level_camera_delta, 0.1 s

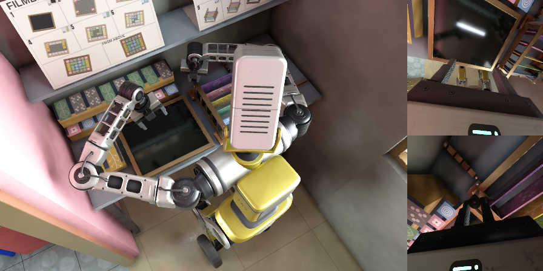R -57 1111 862, -6 99 14, 100 7 -7, 24. L -199 1001 589, 19 98 10, 81 -21 55, 85. Base. Camera 2049, -1 89 46, 100 1 0

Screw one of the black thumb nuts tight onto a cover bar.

R501500501496557510476 L500500500 B500500500
